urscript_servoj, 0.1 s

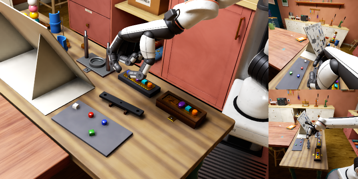R joints 38 -12 114 -47 50 79, 464 -390 929, 45 -10 -89, -21 -98 0, 11, tips 25 44 155, 25 90 157, 9 62 105, -14 57 94, -30 56 84. Torso joints 259. Camera 1126 -75 1448, -73 -31 -61, -43 90 6
servoj([0.6613, -0.2034, 1.9959, -0.8243, 0.8655, 1.3793])
rq_move(235)
set_thumb([0.025, 0.044, 0.155])
set_index([0.025, 0.090, 0.157])
set_middle([0.009, 0.062, 0.105])
set_ring([-0.014, 0.057, 0.094])
set_little([-0.030, 0.056, 0.084])
set_torso([0.259])

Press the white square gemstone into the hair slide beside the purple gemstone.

servoj([0.6065, -0.1123, 1.9182, -0.9956, 1.0102, 1.5797])
rq_move(236)
set_index([0.026, 0.089, 0.156])
set_ring([-0.014, 0.058, 0.094])
